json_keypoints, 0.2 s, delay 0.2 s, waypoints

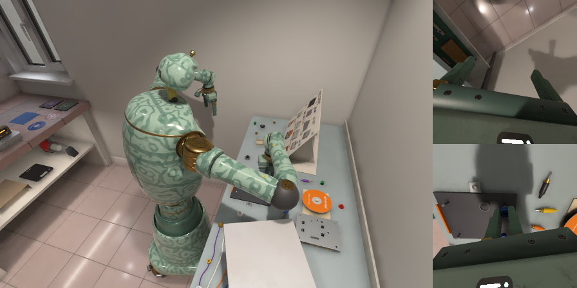R 407 -266 58, 0 1 -100, 86 -50 -1, 15. L 392 313 134, 1 0 -100, 0 100 0, 110. Base. Camera -106 -819 857, 33 71 -63, 89 -46 -5
{"right": {"points": [407.7, -267.2, 178.2, 392.3, -257.7, 58.3, 422.3, -275.2, 58.1]}, "left": {"points": [391.2, 312.4, 253.9, 392.3, 377.6, 134.0, 392.3, 247.6, 133.7]}, "base": [0.0, 0.0, 0.000]}

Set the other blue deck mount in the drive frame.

{"right": {"points": [407.7, -266.2, 168.6, 394.3, -259.0, 48.6, 420.2, -274.1, 48.5]}, "left": {"points": [393.0, 312.1, 253.3, 392.9, 377.1, 133.3, 393.0, 247.1, 133.3]}, "base": [0.1, 0.1, 0.000]}
